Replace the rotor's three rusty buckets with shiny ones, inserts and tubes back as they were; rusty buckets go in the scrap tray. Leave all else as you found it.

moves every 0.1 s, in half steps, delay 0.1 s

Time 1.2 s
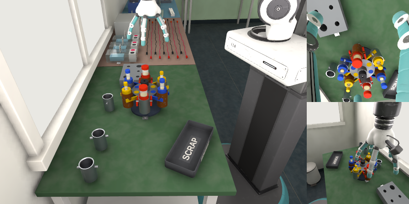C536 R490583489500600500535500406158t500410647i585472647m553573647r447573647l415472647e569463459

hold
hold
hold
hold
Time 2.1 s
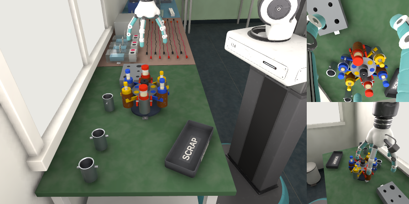C536 R489584485500600500532500405152t500416647i580474647m550568647r450568647l420474647e568464458

R480512457500516500500t500507500i490503500m493491500r507491500l510503500
R480512455500518502500t500506500i490503500m494491500r506491500l510503500
R480512455500520502500t500505500i490503500m494491500r506491500l510503500
R482512457500520500500t500506500i490503500m494491500r506491500l510503500
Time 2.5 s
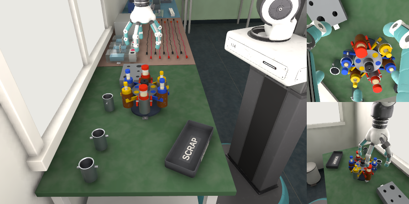C536 R484587476500600500521500402128t500426647i568478647m542557647r458557647l432478647e564465456

R482512459498520500500t500507500i490504500m493491500r507491500l510504500
R482512461498520500500t500508500i489504500m493491500r507491500l511504500
R482510463500520500500t500509500i489504500m493491500r507491500l511504500
R482510463500520502500t500509500i489503500m493491500r507491500l511503500
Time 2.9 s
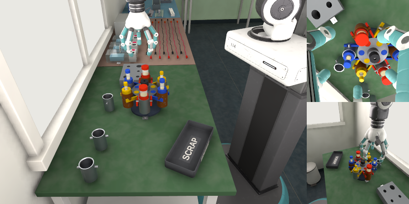C536 R480590467501600500506500400105t500434647i556482647m534547647r466547647l444482647e560467454

R484510463500520502500t500509500i489503500m493491500r507491500l511503500
R484510463500520500500t500508500i489503500m493490500r507490500l511503500
R482510461498520500500t500509500i489504500m493491500r507491500l511504500
R480510461498520500500t500510500i494502500m497495500r503495500l506502500
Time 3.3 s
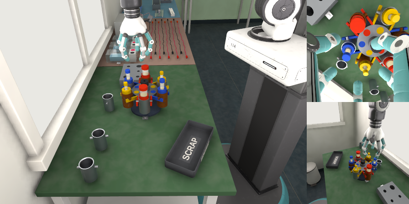C536 R475592459500600501490501400081t500445647i543486647m527537647r473537647l457486647e556469451

R482512461500522500500t500511500i495502500m497496500r503496500l505502500
R482512459500522502500t500511500
R482512457500520502500t500504499i493502498m495494498r505494498l507502498
R480514457500518500500t500513495i481506492m488484492r512484492l519506492
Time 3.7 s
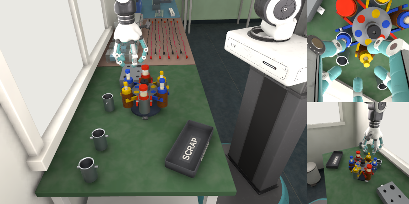C536 R470596449500600500472500404061t500459647i536488647m522530647r478530647l464488647e551472447

R480516457498518500500t500503500i501500500m500501500r500501500l499500500
R482518463498514500500
R487516473500510502500
R493514484500508502500
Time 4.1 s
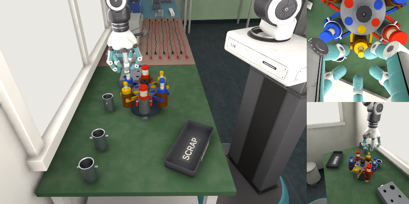C536 R466599441501600500462500408050t500464646i531490645m518526645r482526645l469490645e547475445

R498512492
R500508498
Rm501500500
R502498502500502500500
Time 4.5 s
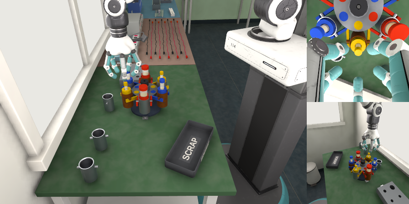C536 R465602438500600500459500409057t500463647i535489647m521530647r479530647l465489647e545476443

hold
hold
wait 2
R502496502
R504496502
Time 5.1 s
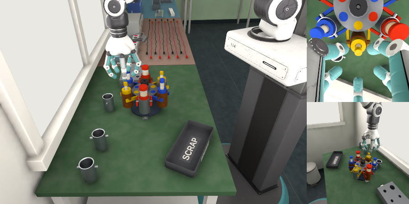C536 R465602438500600500458500409058t500463647i535489647m522530647r479530647l465489647e545476443

hold
hold
hold
R502516502
R504536502
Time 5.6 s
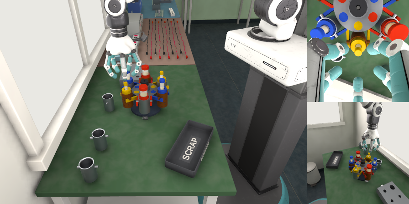C536 R465602438500600500458500409058t500463647i535489647m522530647r479530647l465489647e545476443

R504562502
R504576502
R502572502
R502558502t500502500i498500500m499499500r501498500l502500500
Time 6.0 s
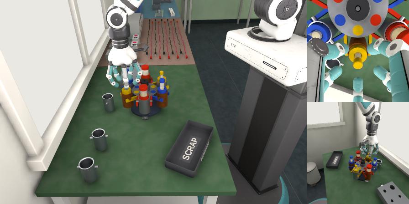C536 R466614438500600500458500409058t500463647i535489647m522530647r479530647l465489647e539481443

R502542502t500506500i495501500m497496500r503496500l505501500
R502528502r503495500
R502512500t500506500i495502500m497496500r503495500l505502500
R502502500t500506500i495502500m497496500r503495500l505502500
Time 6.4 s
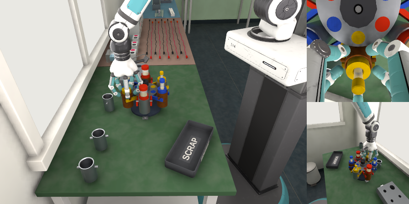C536 R466624439500600500458500409050t500468647i532489647m520527647r481527647l468489647e534486443

Rt500506500i495502500m497496500r503496500l505502500
Rt500501500i495502500m497496500r501498500l505502500
Ri499500500m499499500r500499500l505502500
Rt500508496i491503496m494492496r506491495l509503496
